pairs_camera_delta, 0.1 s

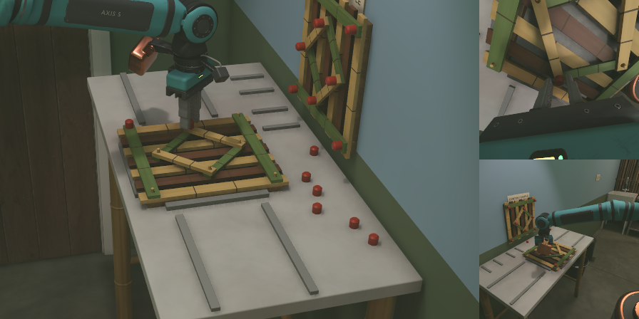R -104 -83 1671, -4 85 52, -48 44 -76, 27. Camera 853, 4 -85 -52

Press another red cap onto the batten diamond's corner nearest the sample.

position x=+11 y=-15 z=-16 rotation rx=+0.5 ry=+0.3 rz=-0.4
